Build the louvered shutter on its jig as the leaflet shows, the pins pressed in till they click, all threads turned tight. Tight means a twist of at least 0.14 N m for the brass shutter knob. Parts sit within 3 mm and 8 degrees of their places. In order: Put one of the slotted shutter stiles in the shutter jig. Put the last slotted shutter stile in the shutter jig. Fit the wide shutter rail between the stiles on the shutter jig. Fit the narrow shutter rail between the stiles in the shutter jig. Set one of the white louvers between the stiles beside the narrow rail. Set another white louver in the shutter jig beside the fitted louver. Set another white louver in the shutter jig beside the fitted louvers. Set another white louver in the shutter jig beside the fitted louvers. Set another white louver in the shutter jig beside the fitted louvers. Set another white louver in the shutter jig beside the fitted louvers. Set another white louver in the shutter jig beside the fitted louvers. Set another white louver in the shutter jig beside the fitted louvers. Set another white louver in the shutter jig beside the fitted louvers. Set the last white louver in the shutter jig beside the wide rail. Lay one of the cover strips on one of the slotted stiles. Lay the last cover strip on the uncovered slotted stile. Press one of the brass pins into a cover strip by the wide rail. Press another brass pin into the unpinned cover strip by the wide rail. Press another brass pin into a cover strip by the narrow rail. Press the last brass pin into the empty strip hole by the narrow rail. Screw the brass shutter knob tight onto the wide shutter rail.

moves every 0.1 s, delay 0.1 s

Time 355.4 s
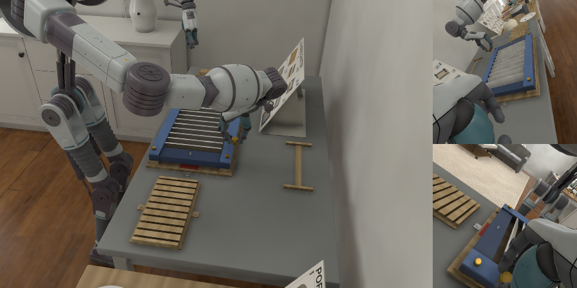C536 R517704542501600500400501509017t522538653i530574654m506576655e455623488 L472681702501600500470500595011t524464633i526419635m509446592e373598781

R465501495500467502500e501472490
R462500494499467501500e496476487
R457499494499467501500e494473486
R449502493500471501500e490476482
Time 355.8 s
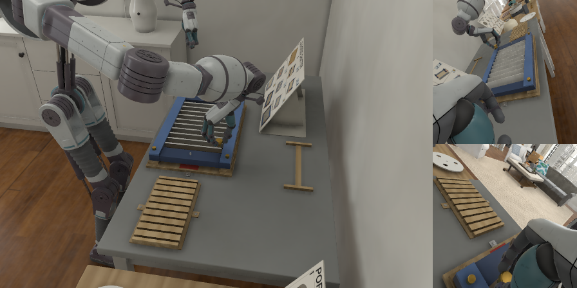C536 R502704540500600500407500463017t522538653i530574654m506576655e454610483 L472681702501600500470500595011t524464633i526419635m509446592e373598781

R448503492500477501500e487483480
R456507493500486501500
R471507496500494501500
R487505498
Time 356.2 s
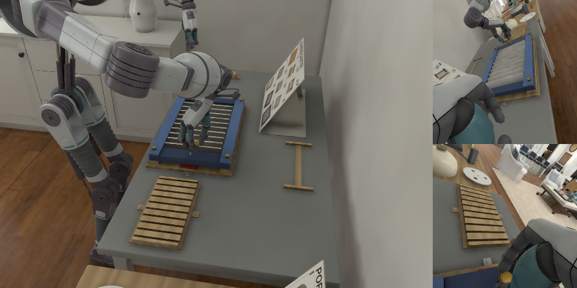C536 R482706537500600500425500434017t522538653i530574654m506576655e449604475 L472681702501600500470500595011t524464633i526419635m509446592e373598781

R497502500500500501500
hold
hold
R499502499
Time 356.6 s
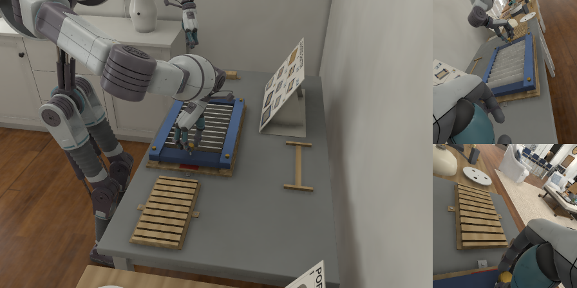C536 R479707537499600500426499433017t522538653i530574654m506576655e447605474 L472681702501600500470500595011t524464633i526419635m509446592e373598781

R499504498
R499505498
R500505499
R500505500
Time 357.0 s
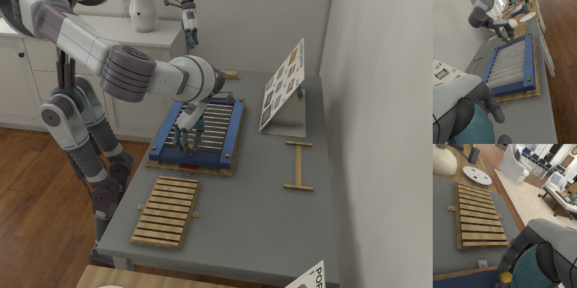C536 R479708536499600500425499433017t522538653i530574654m506576655e447606474 L472681702501600500470500595011t524464633i526419635m509446592e373598781

R500505501
R500504500
R500503500
R500502500
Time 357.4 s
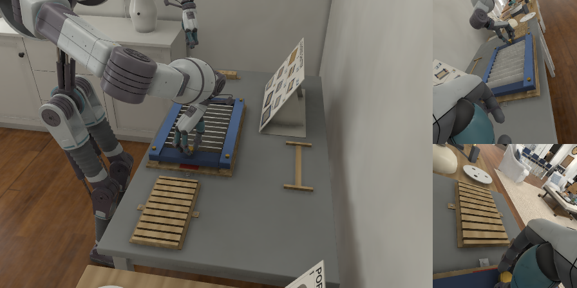C536 R479710536499600500425499433017t522538653i530574654m506576655e447607474 L472681702501600500470500595011t524464633i526419635m509446592e373598781

hold
hold
R500502500500510500500
R500502500500522500500
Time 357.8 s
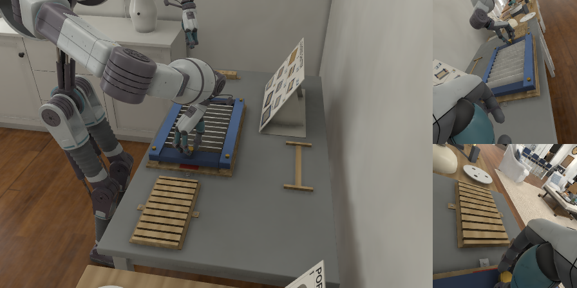C536 R479710536499600500425499434017t522538653i530574654m506576654e447607474 L472681702501600500470500595011t524464633i526419635m509446592e373598781

R499502500500538500500e488508491
R499502500500550500500
R499502500501557500500e474509478
R498502500501558499500
